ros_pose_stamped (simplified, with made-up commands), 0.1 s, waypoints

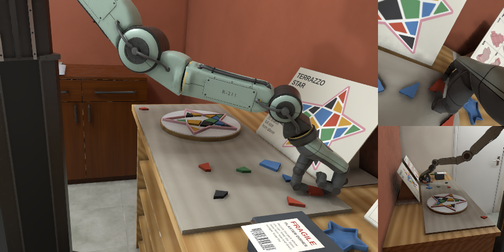R 707 358 17, 0 0 -100, 80 59 0, 21, tips 23 28 129, 23 83 131, 8 53 83, -13 49 74. Base. Camera 854 -368 409, -58 74 -34, 77 63 7
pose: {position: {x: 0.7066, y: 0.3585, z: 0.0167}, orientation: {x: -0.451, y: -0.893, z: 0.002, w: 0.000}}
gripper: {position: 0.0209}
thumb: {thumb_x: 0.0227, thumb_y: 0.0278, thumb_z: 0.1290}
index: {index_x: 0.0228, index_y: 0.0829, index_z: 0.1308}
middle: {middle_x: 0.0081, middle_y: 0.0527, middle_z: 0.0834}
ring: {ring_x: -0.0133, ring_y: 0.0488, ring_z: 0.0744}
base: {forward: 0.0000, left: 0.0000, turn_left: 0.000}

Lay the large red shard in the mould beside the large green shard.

pose: {position: {x: 0.7063, y: 0.3583, z: 0.0227}, orientation: {x: -0.455, y: -0.890, z: 0.002, w: 0.000}}
gripper: {position: 0.0061}
thumb: {thumb_x: 0.0225, thumb_y: 0.0314, thumb_z: 0.1278}
index: {index_x: 0.0236, index_y: 0.0782, index_z: 0.1295}
middle: {middle_x: 0.0081, middle_y: 0.0527, middle_z: 0.0808}
ring: {ring_x: -0.0133, ring_y: 0.0487, ring_z: 0.0725}
